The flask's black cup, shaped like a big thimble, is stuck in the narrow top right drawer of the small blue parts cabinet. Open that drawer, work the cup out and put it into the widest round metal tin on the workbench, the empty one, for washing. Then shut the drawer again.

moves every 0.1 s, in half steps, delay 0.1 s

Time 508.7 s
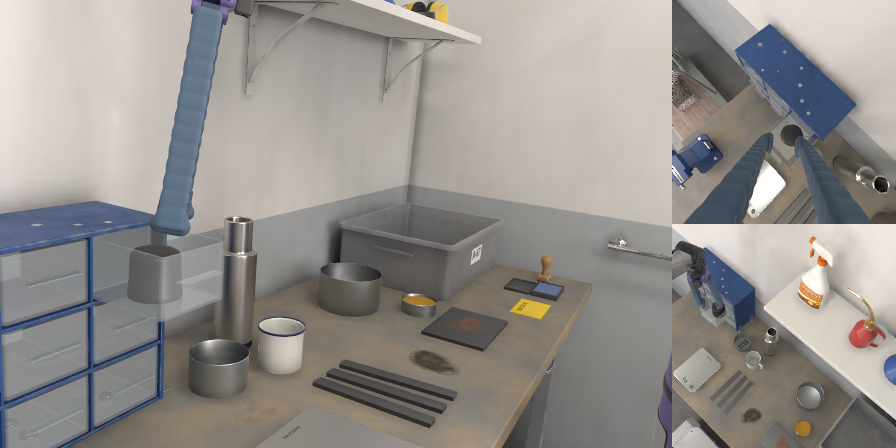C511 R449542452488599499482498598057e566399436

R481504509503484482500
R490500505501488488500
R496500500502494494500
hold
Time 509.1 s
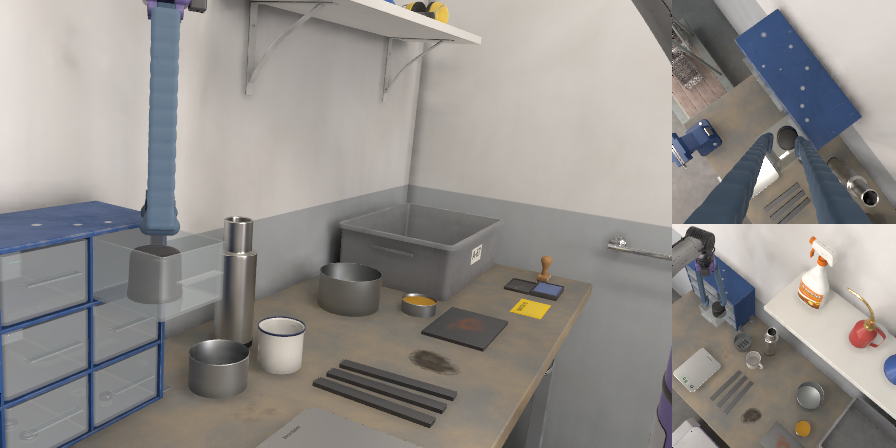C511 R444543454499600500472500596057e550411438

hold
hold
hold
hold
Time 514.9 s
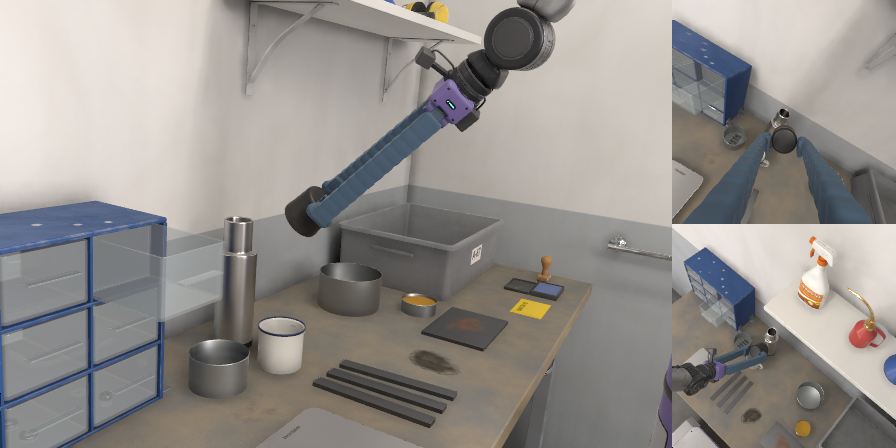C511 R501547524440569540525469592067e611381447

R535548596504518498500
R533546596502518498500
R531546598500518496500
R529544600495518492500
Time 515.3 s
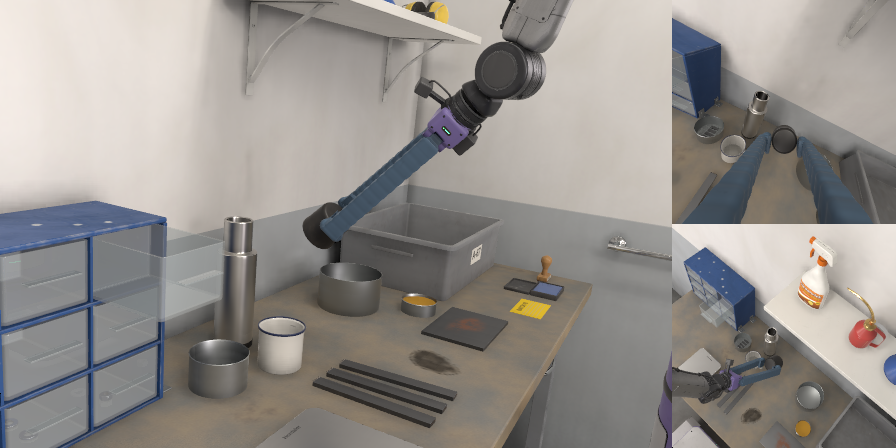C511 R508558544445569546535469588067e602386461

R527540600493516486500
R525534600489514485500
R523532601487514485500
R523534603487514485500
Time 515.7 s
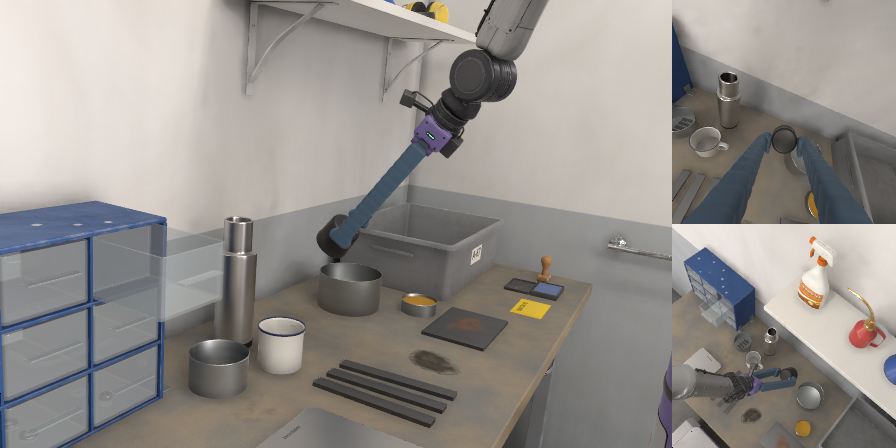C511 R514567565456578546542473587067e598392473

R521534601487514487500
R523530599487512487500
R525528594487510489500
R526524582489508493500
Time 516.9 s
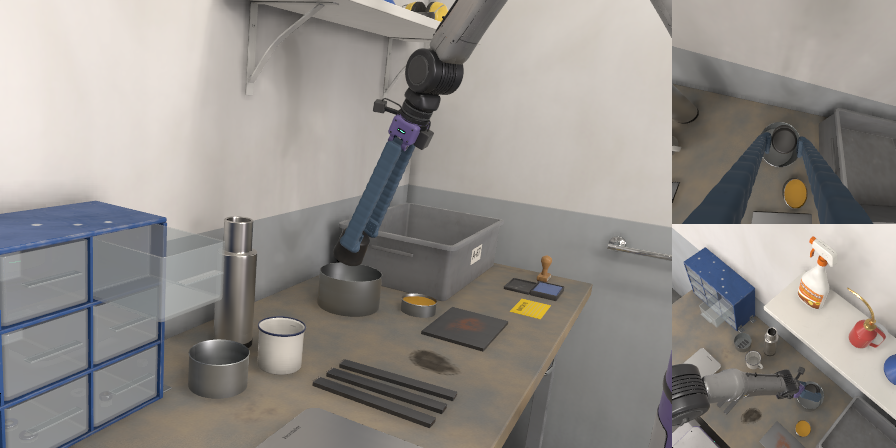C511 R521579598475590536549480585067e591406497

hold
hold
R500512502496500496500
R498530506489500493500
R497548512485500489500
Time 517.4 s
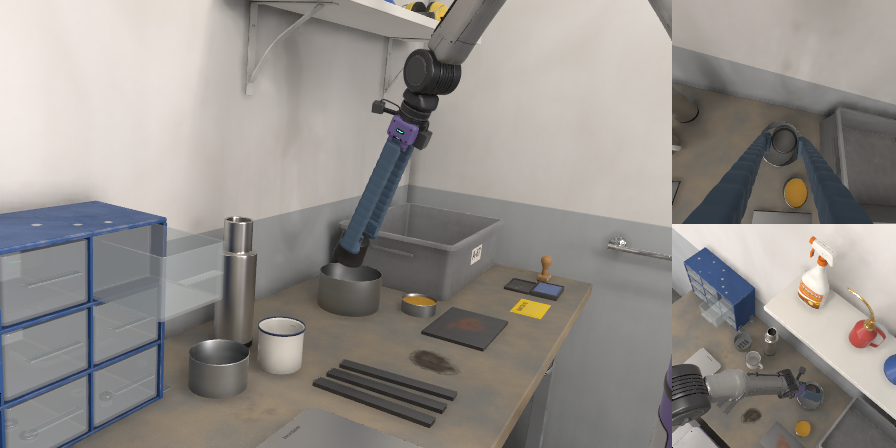C511 R521581598476591534549481585067e591407498

R497556512483500489500
R497556512483500489500
R497554510483500489500
R497548508483500487500
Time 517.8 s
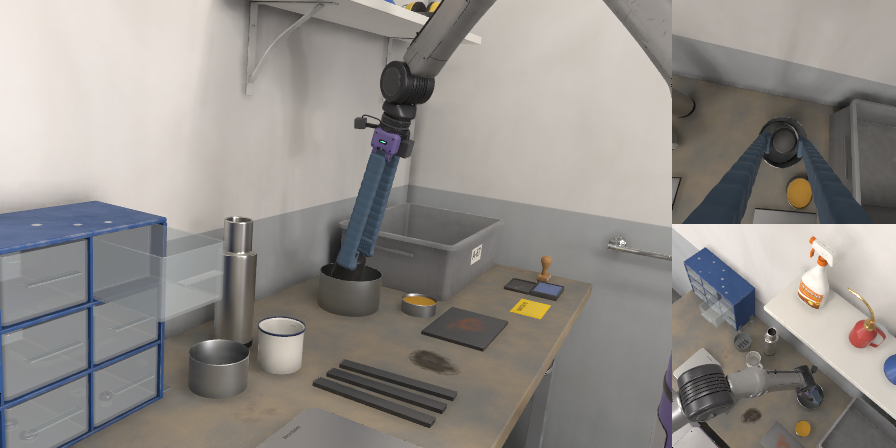C511 R520593601485597521548489587067e584419509

R498542504483500487500
R500534502483500489500
R500530500485500491500
R500522500
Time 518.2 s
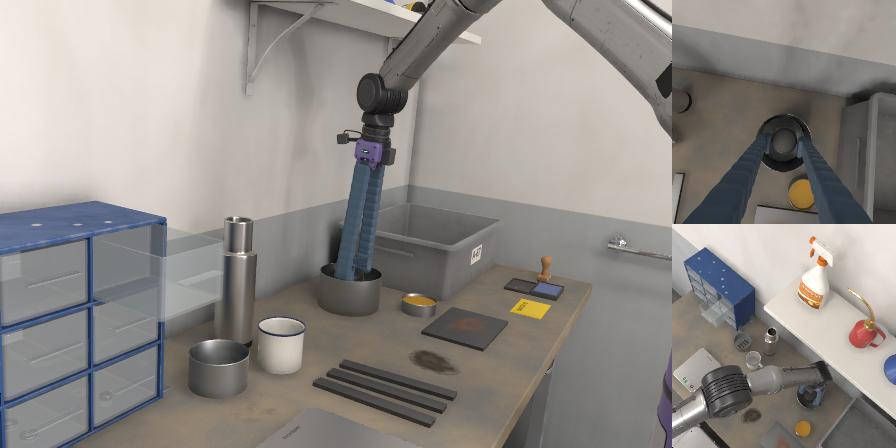C511 R519602602495600507547496588067e576434520

R500516500
R502504498502500500500
hold
hold
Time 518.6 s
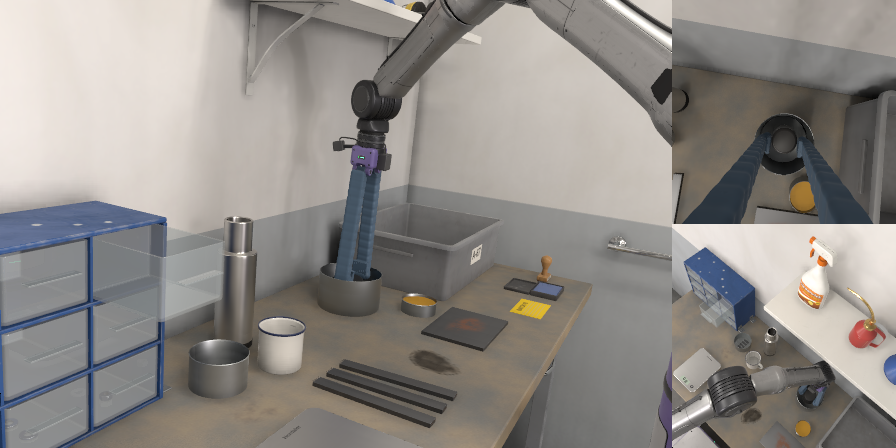C511 R519606602496600505547497588067e574440523

R502498498498500500510
R502498500498500500506
hold
R500492500
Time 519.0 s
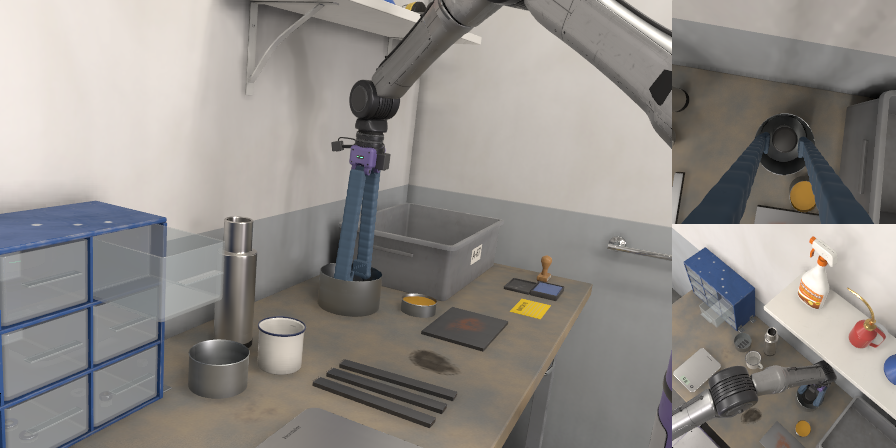C511 R519606602497600504547498588073e574440523

R502476498504502504500
R502458498511500507500
R499442490515500511500
R494434478517498513492
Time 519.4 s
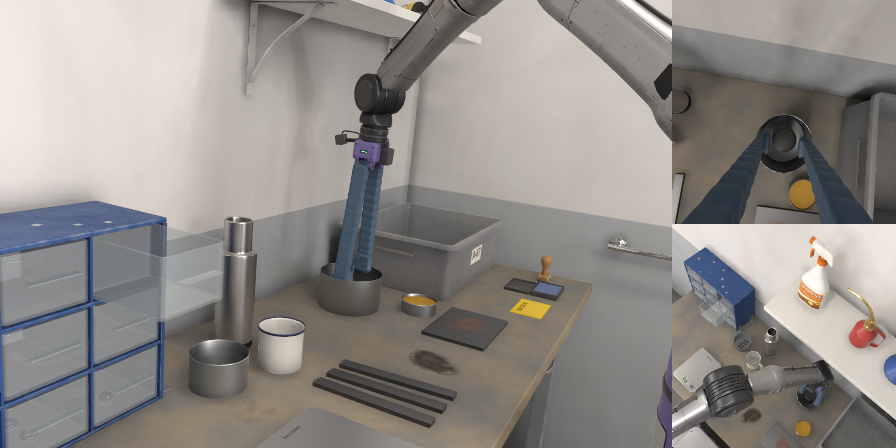C511 R519600602494599509547495588073e576435520

R485440453519496515500
R475450428521494517489
R469454410523492518500
R467454406524490520494
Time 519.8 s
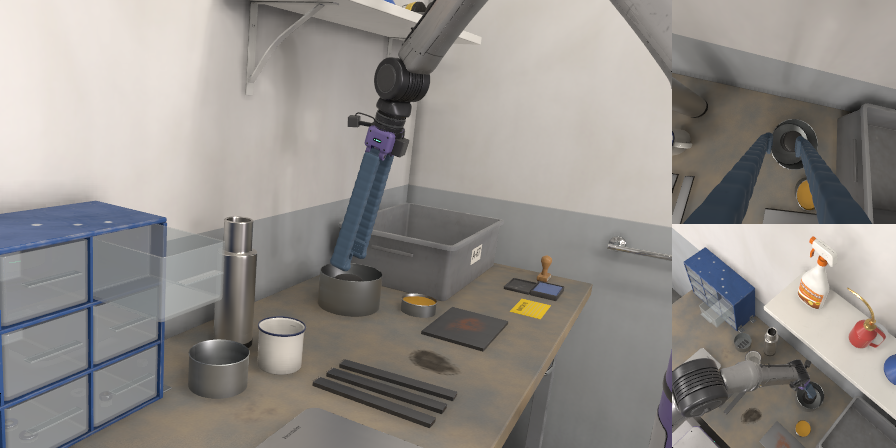C511 R514589591481595524545486588059e582416505

R469454406524490520500
R467454406522490523493
R467456404520490523500
R467456402520490523495
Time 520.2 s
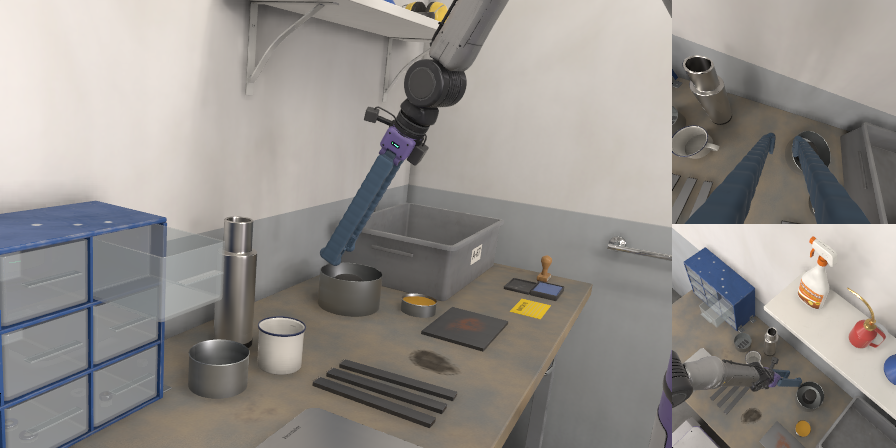C511 R508579571464584539542477588046e587402486

R458458393516488521500
R462460396511486517495
R471466400507484512500
R474470396503484508497
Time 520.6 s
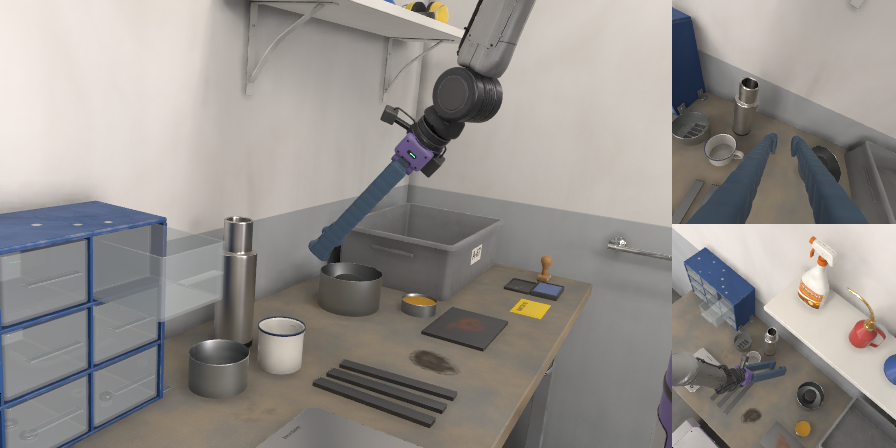C511 R501571549450573546538471588036e588395472

R476474393498484504500
R480476393494484500496
R482478393492484497500
R482480391492484495497
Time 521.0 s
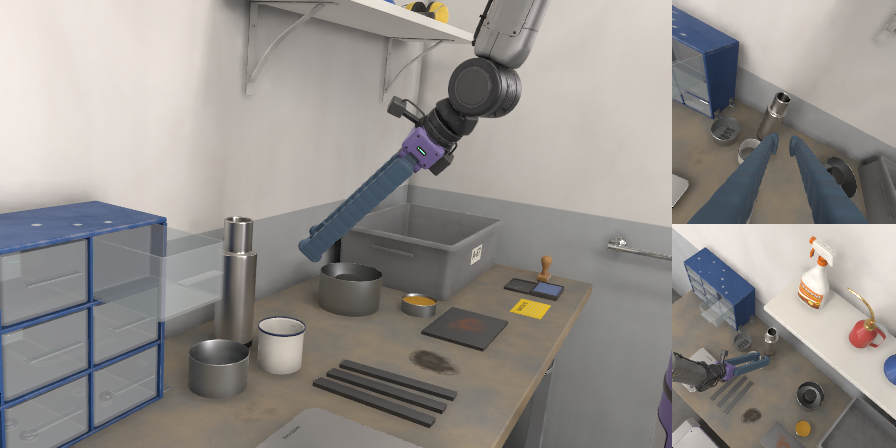C511 R496566526444572541529471591029e590391461

R480480393492484497500
R480480393492482497496
R482480391492482495500
R482478391492484495497
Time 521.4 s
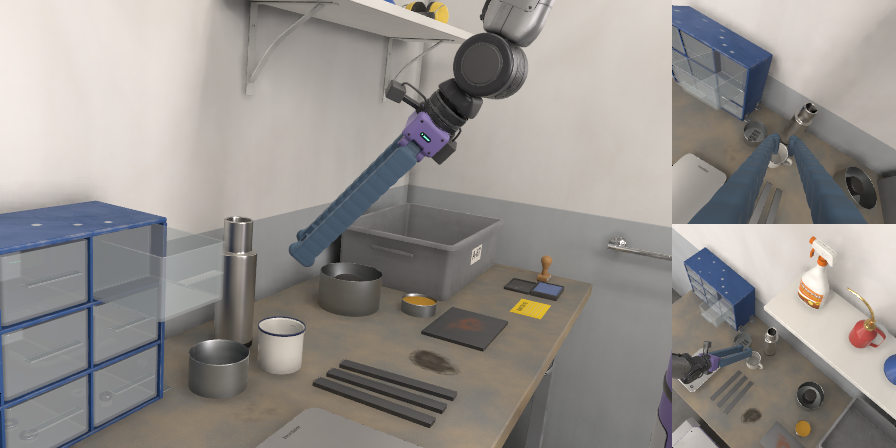C511 R492562503443576532518474595022e595386449

R482478391492484497500
R480480389492482497497
R478480389492482497500
R474480390492482499500
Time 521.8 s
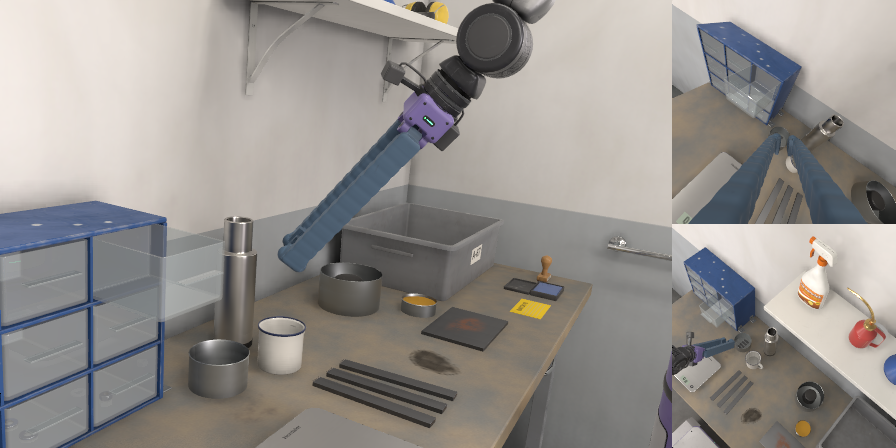C511 R489558480442578522507477597016e601382439

R468482390494482500500
R462484392494482502500
R452486393494482506500
R445488398497482510497
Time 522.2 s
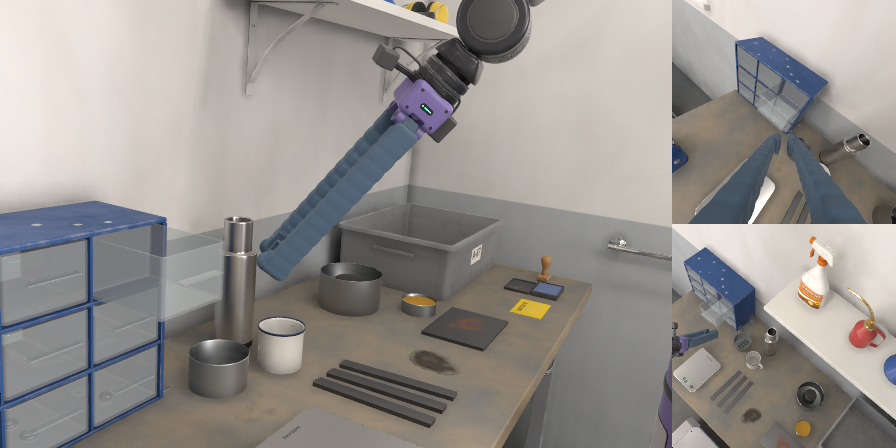C511 R482555457440579514496480598016e604381433

R439490410499484512497
R439492428499486512500
R443494464497490510500
R450496500496496506500
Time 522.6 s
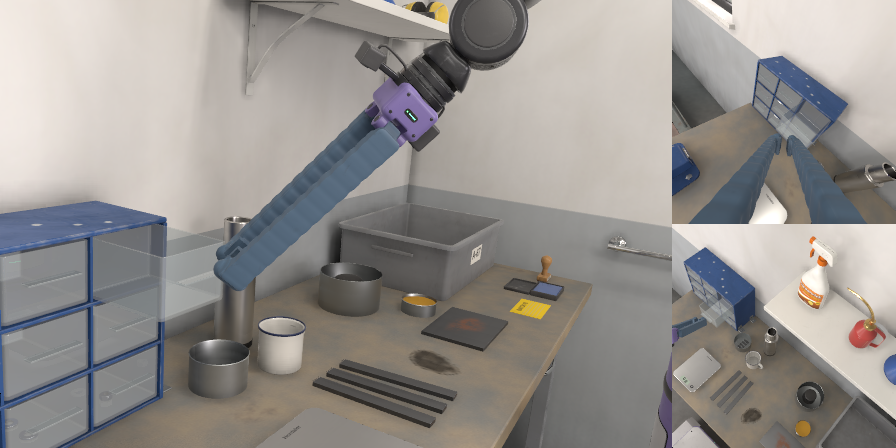C511 R470554440433574508488478597013e598383428

R450496524498500506500
R446498530501502508500
R444498532501504510500
R444498534501504510500
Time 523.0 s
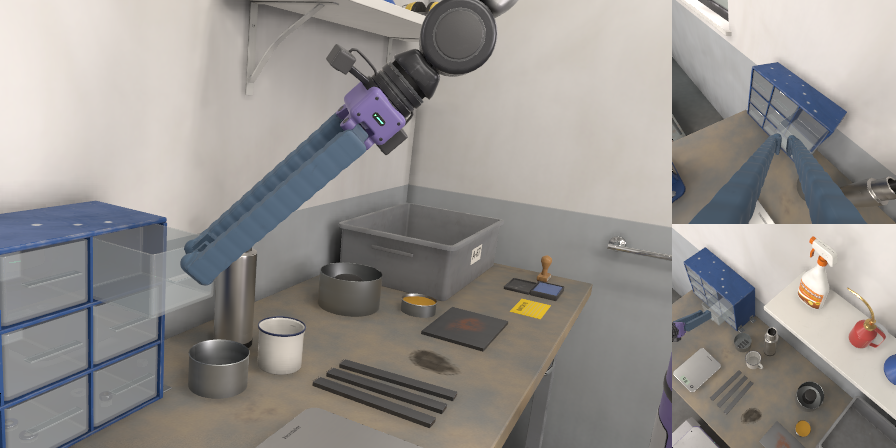C511 R459554445430571508489479597013e590386430

R444498534501504510500
R446498532503504510500
R448498530503504508500
R452496528503504508500
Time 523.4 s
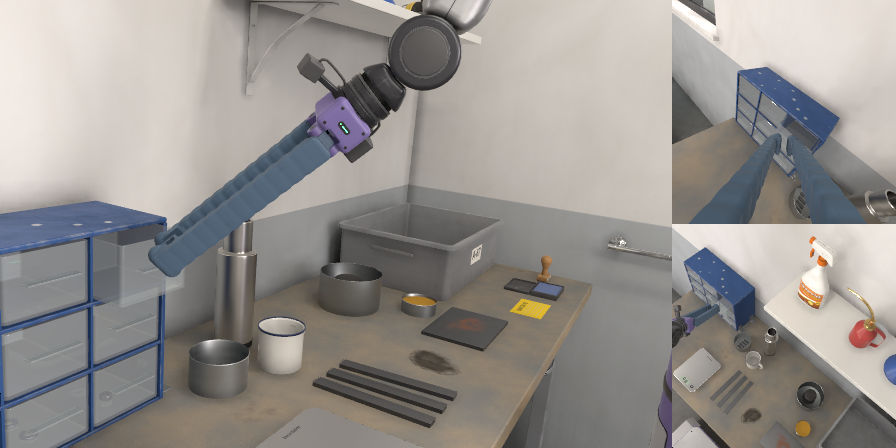C511 R447554452426567510493477597013e581390433

R464496523
R473496516500502504500
R481496511
R483496509500502502500
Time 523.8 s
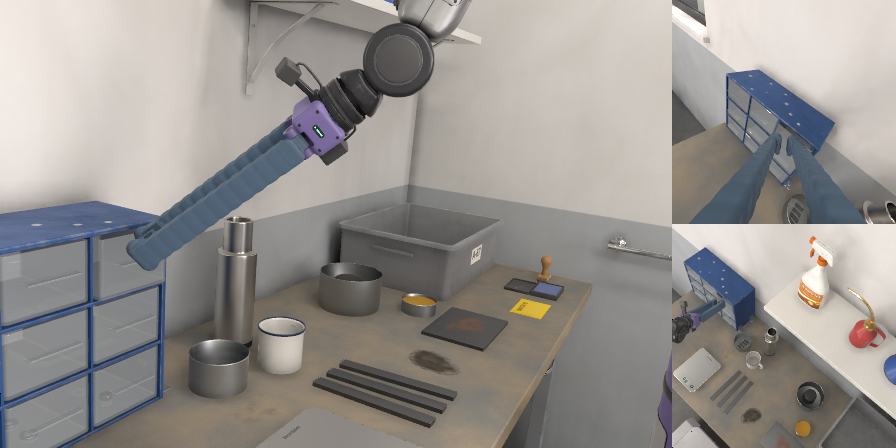C511 R439554456425565511495477597013e575393435

R488498507
hold
hold
R512490499500500500514
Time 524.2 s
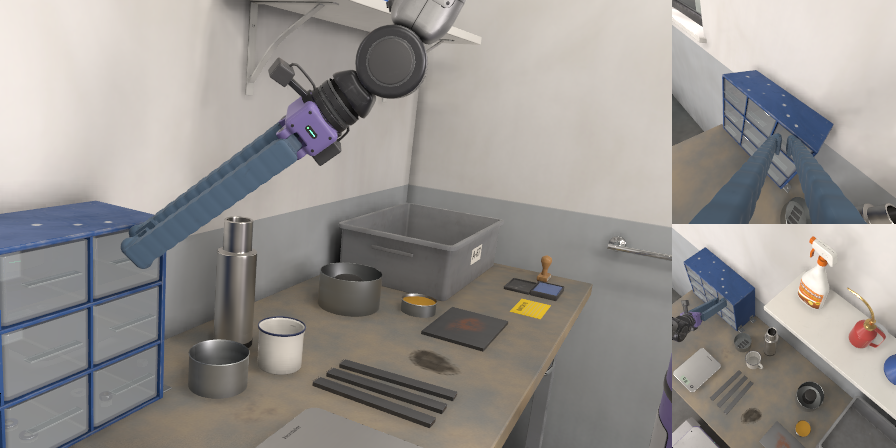C511 R437554457424564512496477597012e573394436

R528480496500500500540
R547470491
R559464488500500500540
R563464489500500500526
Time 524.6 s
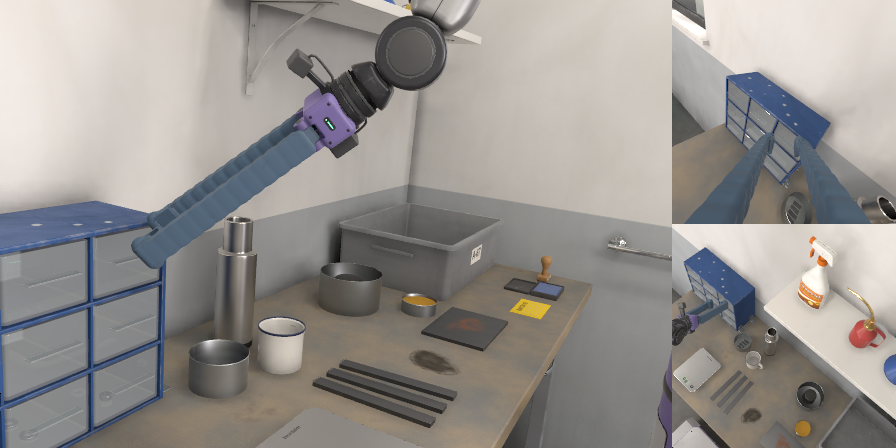C511 R444550456424564512496477597058e579391435

R562464492500500500521
R550470492500500498500
R534478494
R516490497
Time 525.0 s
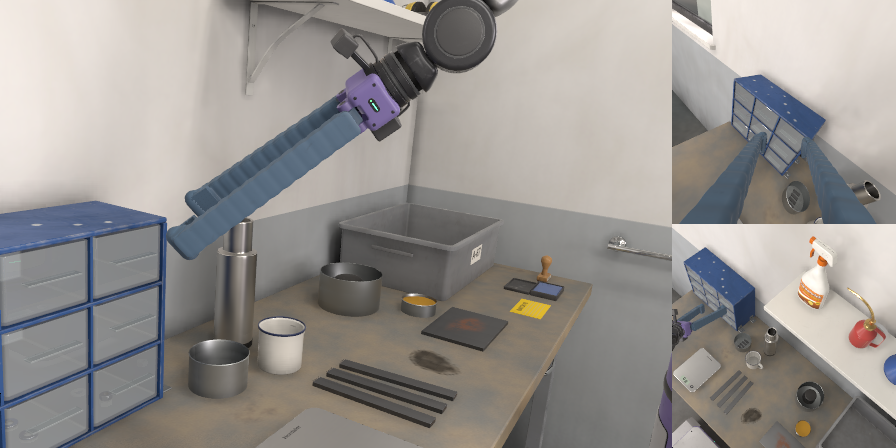C511 R456544455424564512496477597089e592385433

hold
hold
hold
R502496498
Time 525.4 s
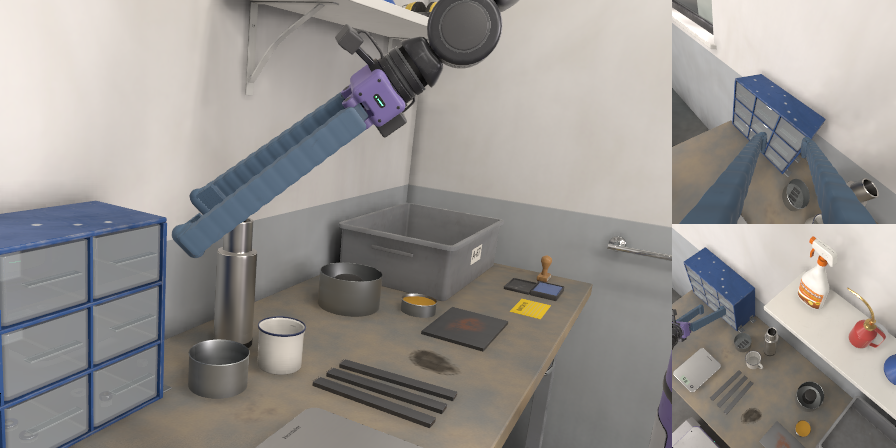C511 R457543454424564512496477597089e595384432

hold
hold
hold
hold
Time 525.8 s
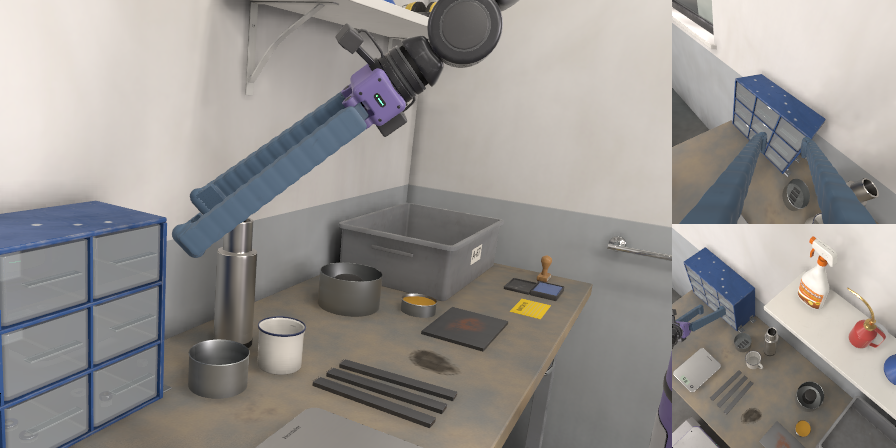C511 R457543454424564512496477597089e595384432

hold
hold
hold
hold
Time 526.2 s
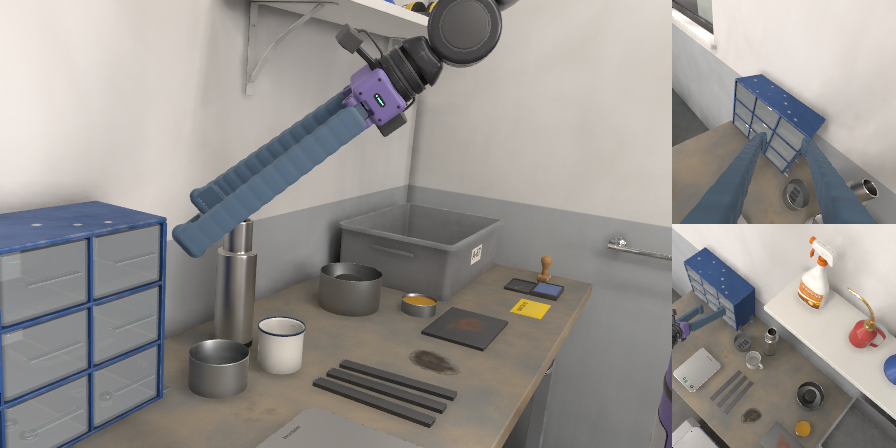C511 R457543454424564512496477597089e595384432

done
